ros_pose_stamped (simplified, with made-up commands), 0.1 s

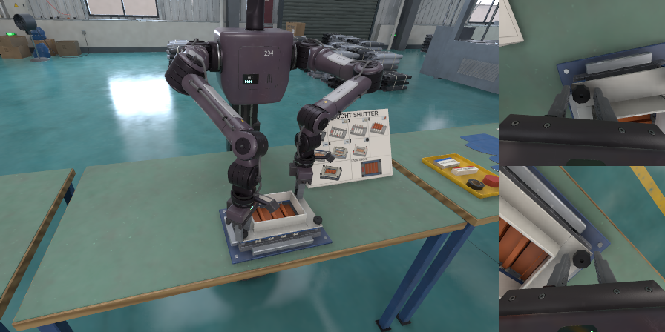R 616 -176 876, 0 0 -100, 75 -66 0, 38. L 470 69 874, -1 0 -100, 96 -28 -1, 38. Base. Camera 1129 -311 1449, -81 23 -54, 26 97 3
right_pose: {position: {x: 0.6157, y: -0.1759, z: 0.8761}, orientation: {x: -0.911, y: -0.413, z: 0.000, w: 0.002}}
right_gripper: {position: 0.0378}
left_pose: {position: {x: 0.4701, y: 0.0685, z: 0.8742}, orientation: {x: -0.799, y: -0.601, z: 0.004, w: 0.002}}
left_gripper: {position: 0.0379}
base: {forward: 0.0000, left: 0.0000, turn_left: 0.000}

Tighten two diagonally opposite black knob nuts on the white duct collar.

right_pose: {position: {x: 0.6161, y: -0.1755, z: 0.8762}, orientation: {x: -0.911, y: -0.413, z: 0.000, w: 0.002}}
left_pose: {position: {x: 0.4700, y: 0.0686, z: 0.8745}, orientation: {x: -0.637, y: -0.771, z: 0.003, w: 0.005}}
base: {forward: 0.0000, left: 0.0001, turn_left: 0.001}
